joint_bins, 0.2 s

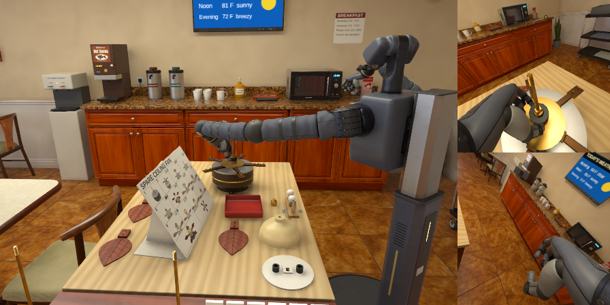R joints 74 71 -36 112 71 -89 32, 521 -369 1174, 17 0 -98, 98 0 17, 16, tips 18 25 107, 17 69 108, 7 44 74, -10 40 66, -22 39 60. L joints 76 39 -71 28 120 -90 -57, 615 362 914, -35 -28 -89, -62 78 0, 24, tips 16 -20 124, 14 -73 125, 7 -45 62, -10 -43 56, -22 -41 51. Torso joints 674. Base. Camera -645 1157 1437, 81 -50 -32, -53 -85 -1

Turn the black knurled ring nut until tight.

128 128 128 128 128 128 128 44 128 128 128 128 128 128 128 128 128 128 128 128 128 128 128 128 128 128 127 128 128 128 24 129 137 131 126 119 131 128 128 128 128 128 128 128 128 128 128 128 128 128
